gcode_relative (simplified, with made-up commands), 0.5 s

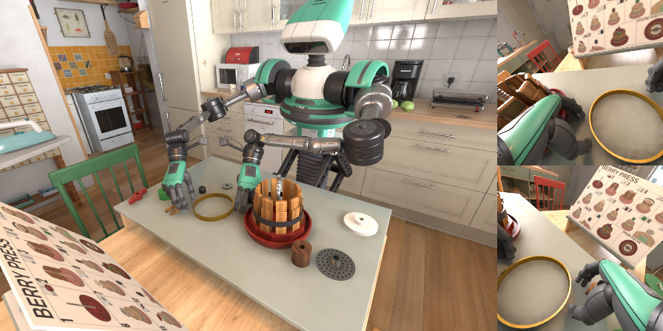R 598 -102 137, -14 22 -97, 85 53 0, 40, tips 15 19 125, 24 75 125, 6 74 125, -10 40 66, -21 39 59. L 489 29 134, 19 -18 -97, -67 -74 1, 40, tips 15 -19 124, 24 -74 125, 6 -75 126, -10 -40 66, -21 -39 60. Base. Camera 902 507 595, -62 -64 -45, -71 71 -3

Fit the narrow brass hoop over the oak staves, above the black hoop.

T1 G91 G1 X-5.4 Y6.8 Z-10.0 A0.0 B0.0 C0.0 S40.2
T2 G91 G1 X5.5 Y-6.4 Z-10.2 A0.0 B0.0 C0.0 S40.2
